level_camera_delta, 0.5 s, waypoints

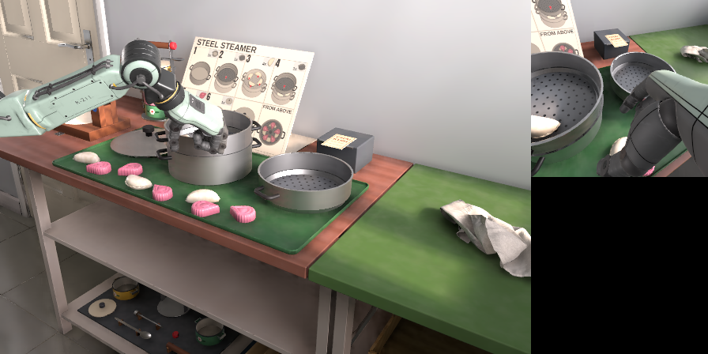R -149 425 1058, -18 90 40, 98 12 16, 56, tips 19 5 149, 19 107 150, 8 53 89, -14 49 79. Camera 558, 0 43 90, 100 -1 0

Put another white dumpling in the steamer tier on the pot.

R507569477506509487501t500499500i500500500m500500500r500500500
